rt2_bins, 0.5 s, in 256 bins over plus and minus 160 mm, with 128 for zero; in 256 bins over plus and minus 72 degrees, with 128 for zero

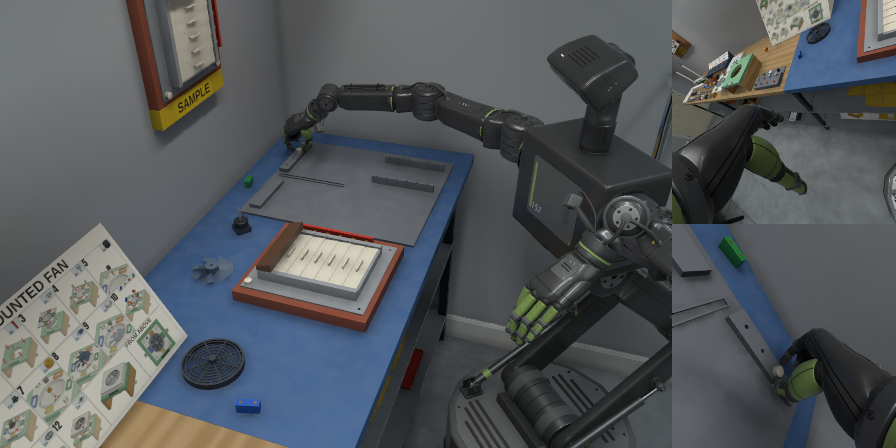R 455 -787 834, -10 -28 -95, 91 -42 2, 14, tips 15 26 124, 16 68 125, 6 44 74, -10 41 66, -21 40 59. L 321 299 1001, 0 0 -100, -100 0 0, 96, tips 15 12 123, 21 -106 124, 4 -106 125, -13 -107 122, -28 -104 102. Base. Camera 881 940 1744, -25 -79 -56, -95 32 -3

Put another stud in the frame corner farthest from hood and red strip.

0 128 128 127 128 128 128 235 128 131 128 128 124 128 128 128 128 128 128 128 128 128 128 128 128 128 128 128 128 0 128 128 128 128 128 128 128 128 128 128 128 128 128 128 128 128 128 128
